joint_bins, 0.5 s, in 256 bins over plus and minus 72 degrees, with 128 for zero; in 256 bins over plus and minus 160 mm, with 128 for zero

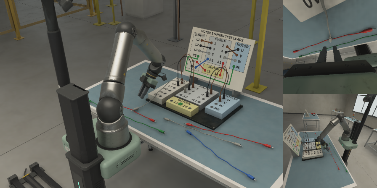R joints -30 44 -15 98 31 72 16, 434 215 928, -53 18 -83, -31 -95 -1, 20. Torso joints 565. Base. Camera -710 -1002 1888, 60 63 -49, 70 -71 -7

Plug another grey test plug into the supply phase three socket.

130 138 134 133 136 121 124 60 128 128 128 128
